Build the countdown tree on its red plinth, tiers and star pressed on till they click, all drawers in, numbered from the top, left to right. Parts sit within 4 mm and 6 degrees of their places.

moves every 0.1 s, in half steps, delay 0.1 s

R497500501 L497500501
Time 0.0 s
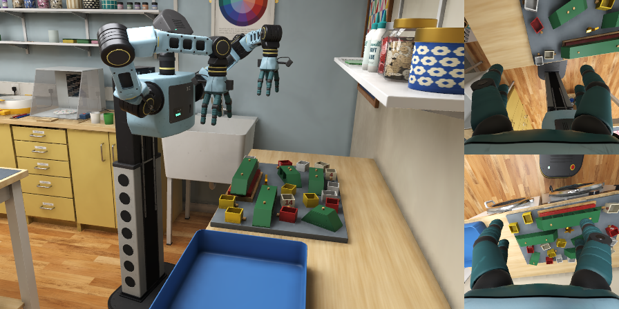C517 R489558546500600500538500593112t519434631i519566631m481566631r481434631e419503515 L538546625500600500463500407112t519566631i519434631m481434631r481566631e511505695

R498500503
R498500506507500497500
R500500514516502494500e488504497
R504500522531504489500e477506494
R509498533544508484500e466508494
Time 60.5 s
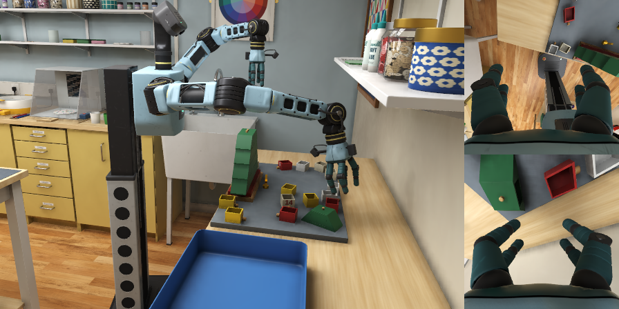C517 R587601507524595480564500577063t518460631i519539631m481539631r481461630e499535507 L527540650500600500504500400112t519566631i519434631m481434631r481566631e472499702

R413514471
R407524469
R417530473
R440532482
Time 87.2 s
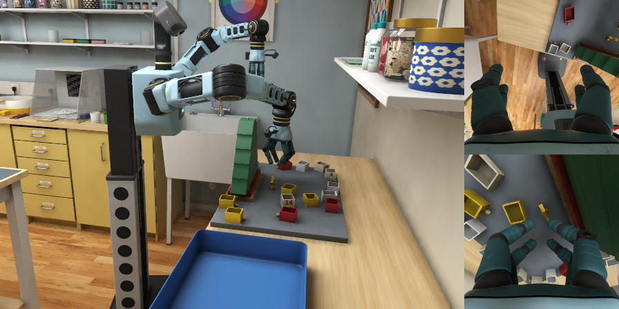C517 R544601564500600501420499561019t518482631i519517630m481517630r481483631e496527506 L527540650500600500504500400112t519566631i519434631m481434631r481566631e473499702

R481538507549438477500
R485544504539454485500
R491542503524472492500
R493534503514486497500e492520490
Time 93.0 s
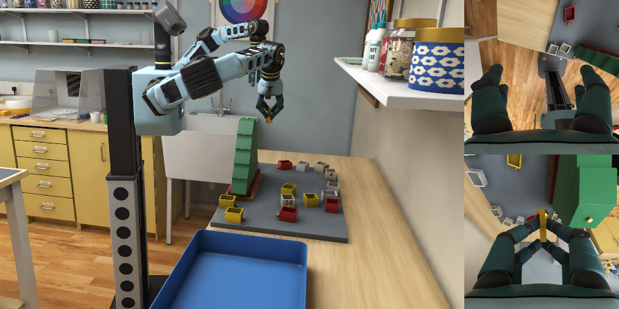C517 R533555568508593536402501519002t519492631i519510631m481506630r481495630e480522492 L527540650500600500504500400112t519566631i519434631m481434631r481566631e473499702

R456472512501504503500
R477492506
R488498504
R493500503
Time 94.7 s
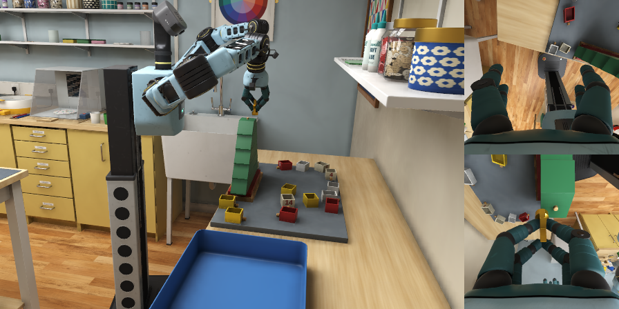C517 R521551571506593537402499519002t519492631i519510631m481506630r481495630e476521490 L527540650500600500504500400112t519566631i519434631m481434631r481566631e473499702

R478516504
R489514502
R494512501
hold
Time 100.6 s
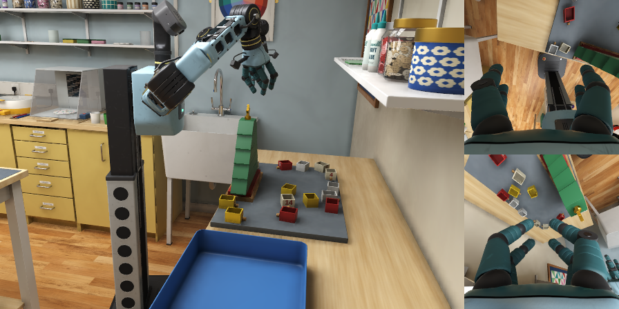C517 R525532536530592527438497579022t518481631i519520631m481519631r481481631e461526482 L527540650500600500504500400112t519566631i519434631m481434631r481566631e473499702

R531528350497578498500
R527554362497584498500
R525578380497588498500
R519598407495588497500
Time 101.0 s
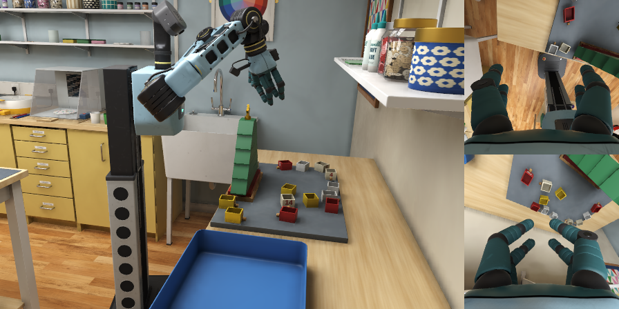C517 R530537512539591512477498597022t518481631i519520631m481519631r481481631e456533479 L527540649500600500504500400112t519566631i519434631m481434631r481566631e473499702

R512602431494580498500
R506588458494562498500
R504566476497542498500
R499538490498524499500
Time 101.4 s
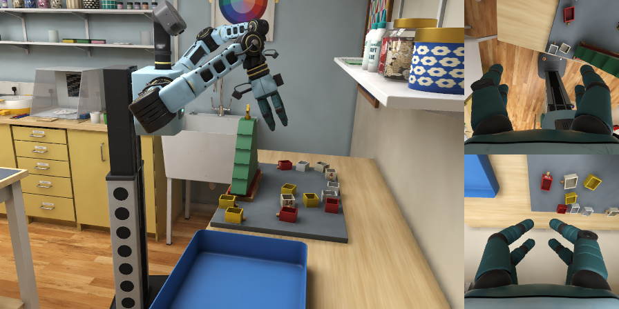C517 R533553500541591493518500598022t518481631i519520631m481519631r481481631e450541478 L527540649500600500504500400112t519566631i519434631m481434631r481566631e473499702

hold
R497506501
hold
hold
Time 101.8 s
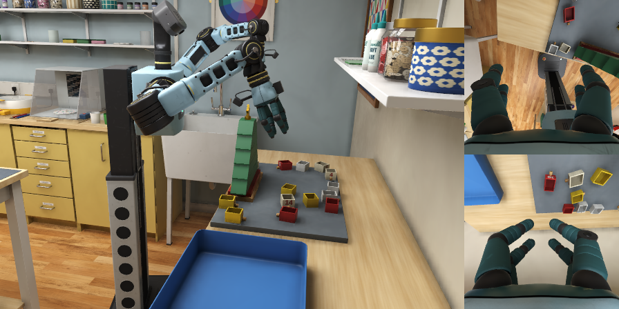C517 R533556499541591489526500597022t518481631i519520631m481519631r481481631e449542478 L527540649500600500504500400112t519566631i519434631m481434631r481566631e473499702

hold
B495498500
B484492501
B469485502
B459480502
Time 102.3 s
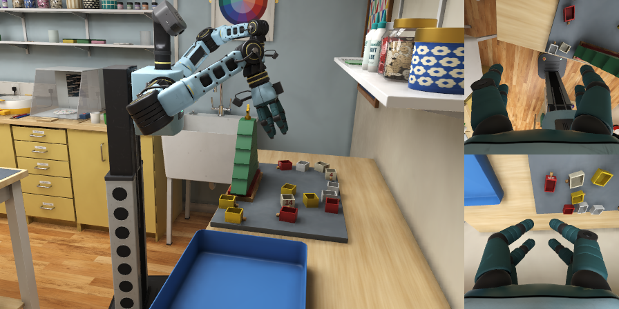C517 R532557498540591489525500597022t518481631i519520631m481519631r481481631e447542476 L526541649499600500505500400112t519566631i519434631m481434631r481566631e470498701

B455479501
B460481501
B472486501
B488494501
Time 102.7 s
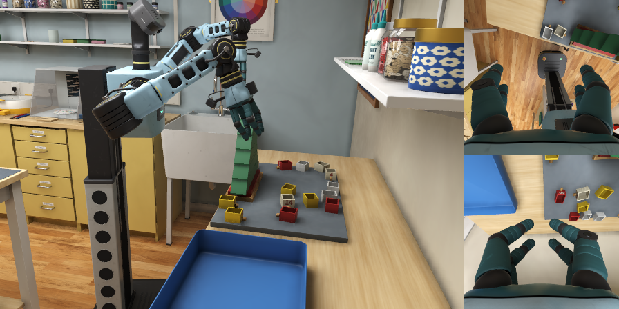C517 R513556489541591490525500597022t518481631i519520631m481519631r481481631e430543468 L505539639501600500505500400112t519566631i519434631m481434631r481566631e453498693

hold
hold
hold
hold
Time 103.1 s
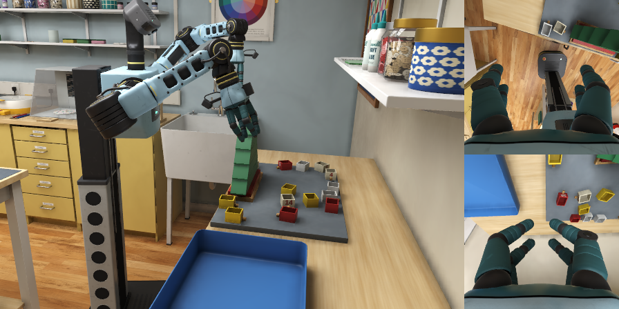C517 R513557489540591489525500597022t518481631i519520631m481519631r481481631e428542466 L506540639500600500505500400112t519566631i519434631m481434631r481566631e450499691

hold
hold
hold
hold
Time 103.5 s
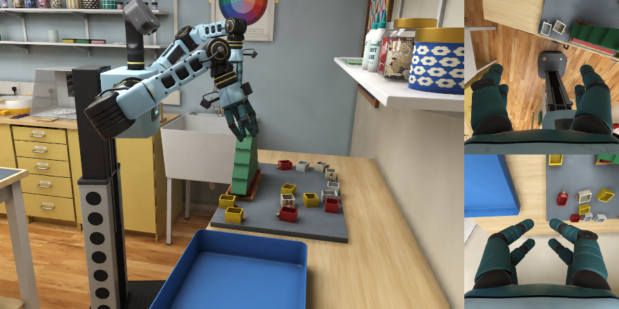C517 R511556487541591490525500597022t518481631i519520631m481519631r481481631e428542466 L504539638500600500505500400112t519566631i519434631m481434631r481566631e450498691

hold
hold
hold
hold
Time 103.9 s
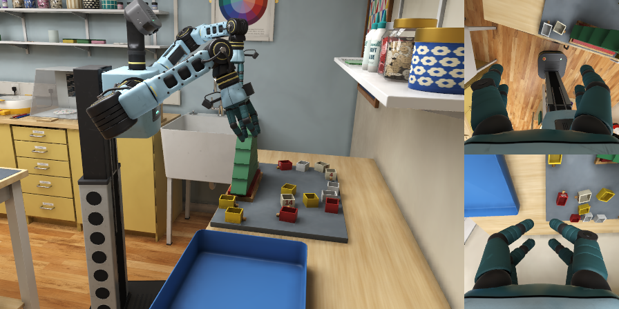C517 R512556488540591490525500597022t518481631i519520631m481519631r481481631e428542466 L505540639500600500505500400112t519566631i519434631m481434631r481566631e450499691

hold
L501504496496500502500
L499510480488504504500
L498520456474506507500e510506499
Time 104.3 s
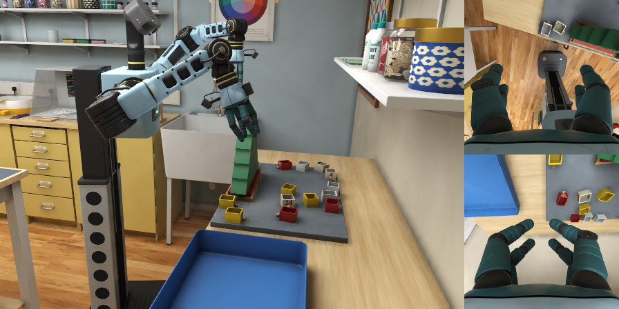C517 R512556488541591490525500597022t518481631i519520631m481519631r481481631e428542466 L505540638500600500505500400112t519566631i519434631m481434631r481566631e450499691

L497530428458508508500e513510499
L501534402443506513500e518514498
L504532375427502516500e526522498
L513524357413494519500e533528498
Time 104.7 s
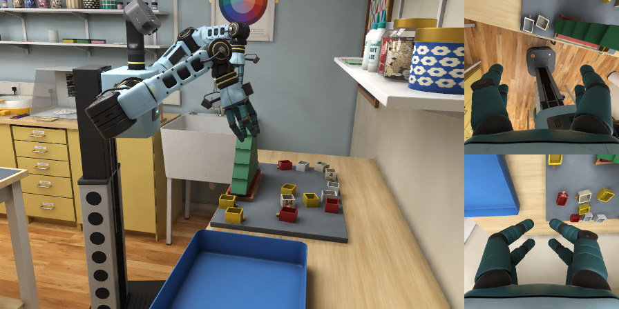C517 R512556488541591490525500597022t518481631i519520631m481519631r481481631e428542466 L505544628495598482502482402112t519566631i519434631m481434631r481566631e452500690

L527512347400480520500e534534499
L551498351393464520500e538540501
L584490366392442522500e538546501
L622494396398420523500e539550502
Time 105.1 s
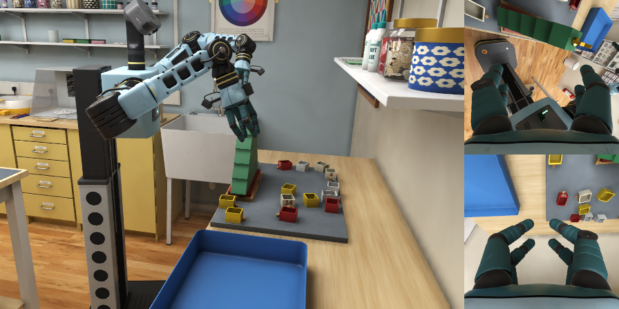C517 R512556488541591490525500597022t518481631i519520631m481519631r481481631e428542466 L508547603488577437512438422112t519566631i519434631m481434631r481566631e458504689

L660512436411396529500e540554501
L686532477426378535500e541554496
L692546508444368544500e542548485
L676552524459364554500
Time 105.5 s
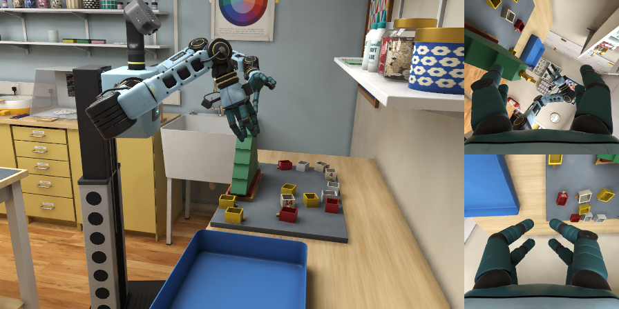C517 R512556488541591490525500597022t518481631i519520631m481519631r481481631e428542466 L531546588519535408548415477112t519566631i519434631m481434631r481566631e464511688

L641558530471368565500e541530457
L595572530481374576500e541526450
L547594534490382587500e538526446
L505608547493388597500e537526448
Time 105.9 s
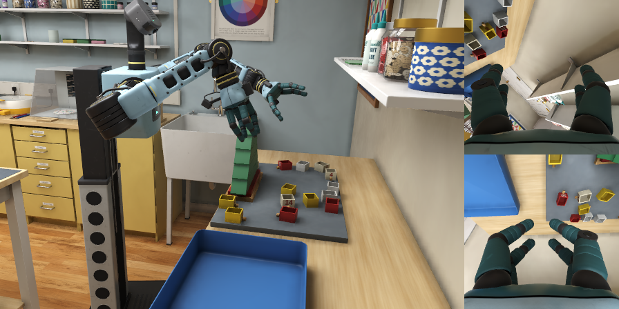C517 R512556488541591489525500597022t518481631i519520631m481519631r481481631e428542466 L558554591567533434568437537112t519566631i519434631m481434631r481566631e471516682

L479606563490388602500e531526453
L464588582485384598500e526530465
L457568594479382592500e521530473
L450550596479382582500e517530482
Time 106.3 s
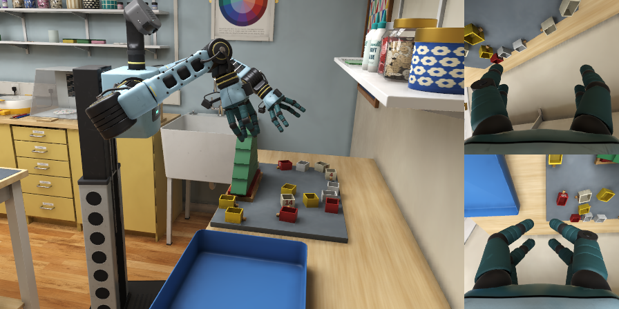C517 R512556488541591490525500597022t518481631i519520631m481519631r481481631e428542466 L559571601568569474555476580112t519566631i519434631m481434631r481566631e476520676

L446536589481392572500e513526487
L444526576487404563500e512526489
L447516558492422552500e509522489
L454510544494440542500e508518491
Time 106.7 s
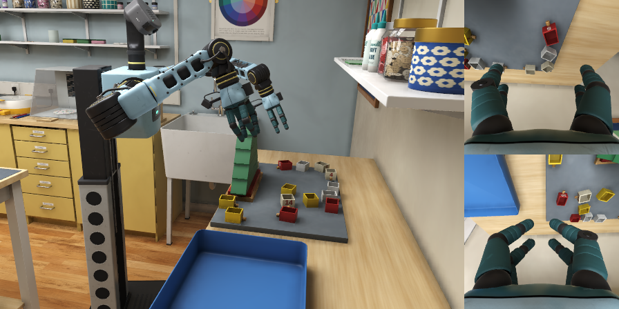C517 R512556488541591490525500597022t518481631i519520631m481519631r481481631e428542466 L551579616542591499503500600112t519566631i519434631m481434631r481566631e478525674

L466506530498460528500e504510493
L478502519499476516500e503506495
Le504504493
hold
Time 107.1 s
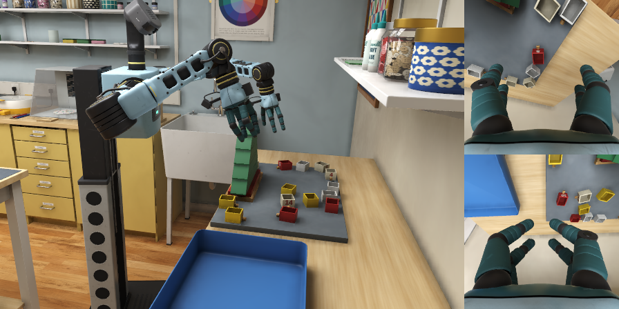C517 R512556488541591490525500597022t518481631i519520631m481519631r481481631e428542466 L544580621523597505476501597112t519566631i519434631m481434631r481566631e478527674

hold
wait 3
L495498504500500500500
hold
L495498504
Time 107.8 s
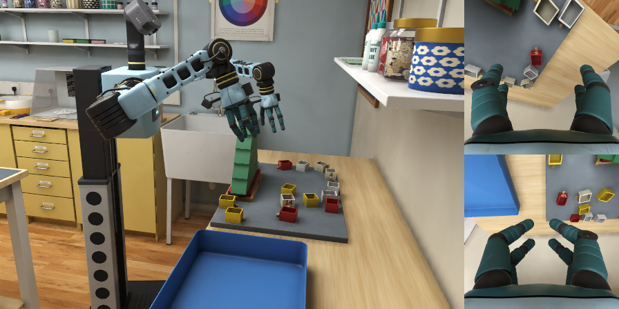C517 R512556488541591490525500597022t518481631i519520631m481519631r481481631e428542466 L544580622522597506474500596112t519566631i519434631m481434631r481566631e478527674

hold
hold
L502512501t500493500i500507500m500507500r500493500
L506528499t500488500i500512500m500512500r500488500
L513558494t500488500i500512500m500512500r500488500
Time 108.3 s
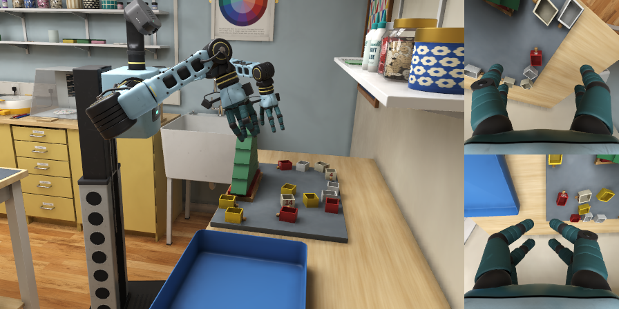C517 R512556488541591490525500597022t518481631i519520631m481519631r481481631e428542466 L544581622522597506474500596112t519565631i519435631m481435631r481565631e478527674

L522584493t500489500i500511500m500511500r500489500
L527610492t500489500i500511500m500511500r500489500
L528624490t500489500i500511500m500511500r500489500
L526618491t500489500i500511500m500511500r500489500e514556464
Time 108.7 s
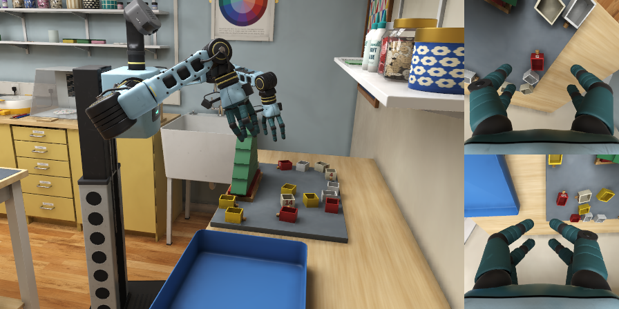C517 R512556488541591490525500597022t518481631i519520631m481519631r481481631e428542466 L547592621521598506474500596085t519550631i519449631m481449631r481551631e481533671

L517602492t500489500i500511500m500511500r500489500
L511574495t500489500i500511500m500511500r500489500
L503548499t500496500i500510500m500510500r500490500
L500526500t500496500i500505500m500505500r500495500
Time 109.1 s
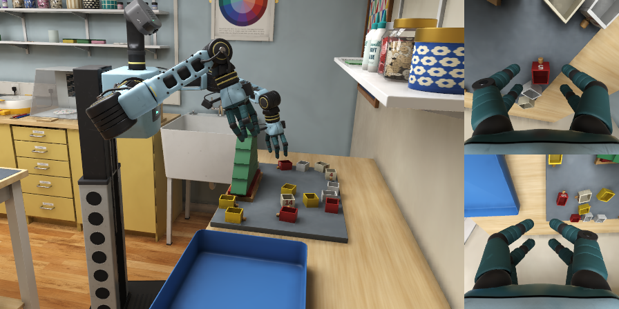C517 R512556488541591490525500597022t518481631i519520631m481519631r481481631e428542466 L551609619521598506473500596059t519536631i519461631m481461631r481539632e483541666

L499510502i500501499m500501499r500499499
Lt500492498i500508498m500508498r500492498
Lt500499500i500502500m500502500r500498500
Lr500499500
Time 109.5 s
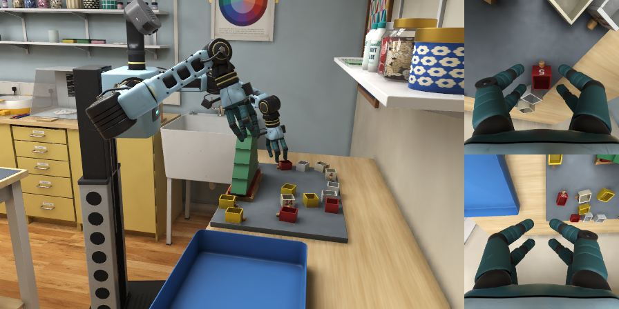C517 R512556488541591490525500597022t518481631i519520631m481519631r481481631e428542466 L551613619522597506474500596049t519532631i519467631m481467631r481533631e483543665

hold
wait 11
L498506503
L498516503499502502500
L498532503
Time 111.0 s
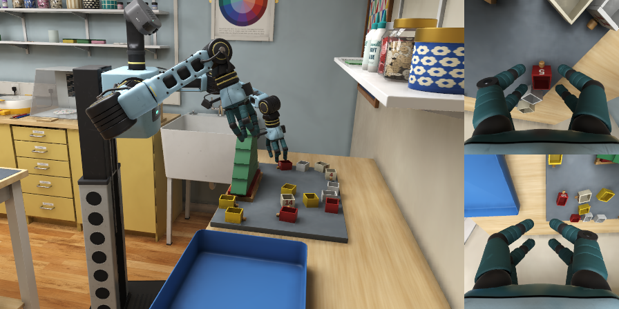C517 R512556488541591490525500597022t518481631i519520631m481519631r481481631e428542466 L551613619522597506474500596048t519532631i519468631m481468631r481532631e483543665

L499544502
L499544502
L497536501
L496520502
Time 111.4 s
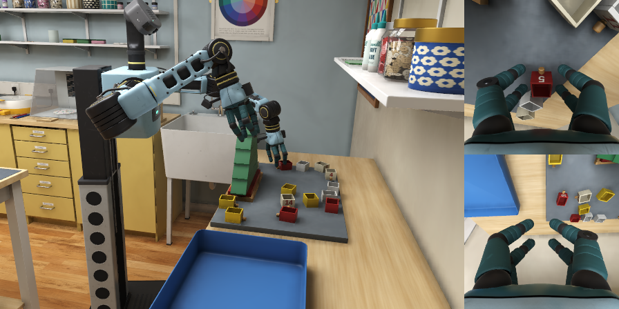C517 R512556488541591490525500597022t518481631i519520631m481519631r481481631e428542466 L551619619521598505474500597048t519532631i519468631m481468631r481532631e483547664

hold
hold
hold
Lm500508500r500492500
